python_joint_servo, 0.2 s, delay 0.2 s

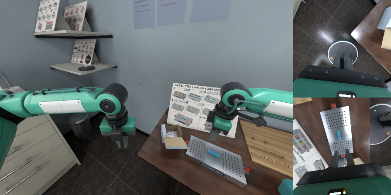R joints 123 68 -110 129 -74 91 3, 424 -310 936, 1 -1 -100, -83 56 -1, 23. L joints 100 32 -80 128 106 -96 -84, 388 79 951, 0 -1 -100, -3 -100 1, 13. Torso joints 486. Base. Camera 144 -5 1302, 86 -3 -50, -4 -100 0
right.servo_j([2.155, 1.193, -1.921, 2.255, -1.295, 1.595, 0.049])
right.gripper.move(0.023)
left.servo_j([1.750, 0.565, -1.396, 2.233, 1.857, -1.680, -1.470])
left.gripper.move(0.013)
torso.move(0.486)
base.move(0.000, 0.000, 0.000)

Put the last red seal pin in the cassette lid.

right.servo_j([2.203, 1.244, -1.905, 2.263, -1.257, 1.661, 0.021])
left.servo_j([1.750, 0.565, -1.397, 2.232, 1.856, -1.681, -1.471])
